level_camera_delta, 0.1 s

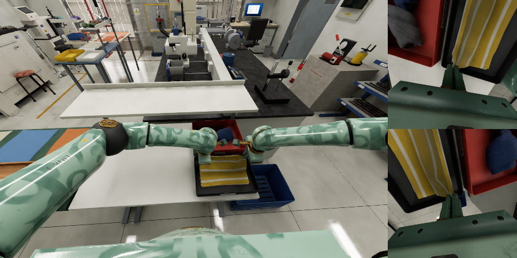R 262 572 336, 2 97 23, -5 -23 97, 3. L 42 571 324, 0 97 22, 5 22 -97, 3. Base. Head -3 48. Camera 686, 0 74 67, 100 0 0

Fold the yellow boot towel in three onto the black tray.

R500500500499500500503 L500500500500500500503 B500500500 E499500
